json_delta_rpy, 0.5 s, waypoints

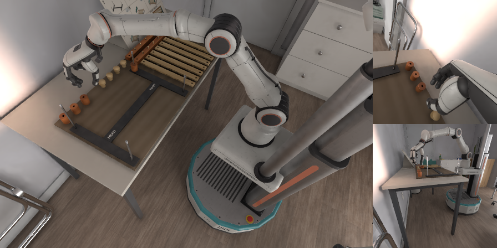R 759 347 891, -2 1 -100, 76 65 -1, 42, tips 21 35 177, 34 98 178, 9 98 178, -14 57 94, -30 55 84. Base. Camera 60 635 1617, 27 -46 -84, -79 -61 8

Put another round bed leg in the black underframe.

{"arm": {"position": {"x": -2.7, "y": 43.3, "z": -25.9}, "rotation": {"roll": -0.1, "pitch": -1.2, "yaw": -1.5}, "thumb": {"thumb_x": 0.1, "thumb_y": -0.2, "thumb_z": 0.0}, "middle": {"middle_x": 0.0, "middle_y": -0.7, "middle_z": 0.0}, "ring": {"ring_x": -0.1, "ring_y": -0.1, "ring_z": -0.7}, "little": {"little_x": 0.4, "little_y": -0.1, "little_z": -0.1}}, "base": {"forward": 0.0, "left": -0.2, "turn_left": 0.0}}
